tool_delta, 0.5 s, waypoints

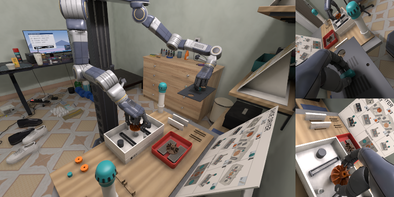R -40 423 516, 0 100 1, 97 0 -23, 49, tips 15 13 124, 24 77 125, 6 77 125, -10 42 56, -22 41 51. L 338 367 826, 0 100 0, 68 0 73, 9, tips 15 -35 124, 24 -59 125, 6 -59 125, -10 -41 59, -20 -38 54. Base. Camera 529, 2 48 88, 100 -4 0

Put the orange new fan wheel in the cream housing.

R499501519501499500485t500515498i499492499m500492498r500500501l501500501 L500500499500500500491t502481493i498509497m499510495r500500499l500500500 B500500500
